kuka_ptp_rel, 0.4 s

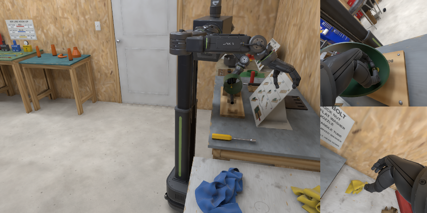R joints 69 101 -68 119 73 -43 28, 460 -436 1252, 21 0 -98, 98 1 21, 45, tips 12 11 105, 18 67 105, 3 68 105, -11 68 102, -23 70 92. L joints -57 66 9 119 86 -70 -121, 129 338 942, 1 0 -100, 65 76 1, 3, tips 15 -27 90, 15 -48 91, 5 -36 55, -8 -34 50, -18 -33 45. Torso joints 926. Base. Camera 409 -1439 1595, -41 80 -43, 90 44 -3

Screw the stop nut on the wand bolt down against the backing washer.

R: PTP_REL {A1 0.10, A2 0.25, A3 0.14, A4 0.33, A5 0.07, A6 -0.15, A7 0.08}
R: GRIP(44.5)
L: PTP_REL {A1 16.59, A2 4.38, A3 -19.38, A4 3.15, A5 -8.65, A6 -6.01, A7 -6.97}
L: GRIP(0.0)
L: SET_thumb({thumb_x -0.8, thumb_y -0.1, thumb_z -0.2})
L: SET_index({index_x -0.9, index_y -0.9, index_z 0.8})
L: SET_middle({middle_x 0.0, middle_y -1.0, middle_z -1.5})
L: SET_ring({ring_x -1.0, ring_y -0.9, ring_z -1.7})
L: SET_little({little_x -0.3, little_y -1.0, little_z -1.0})
SET_torso({t1 -0.9})
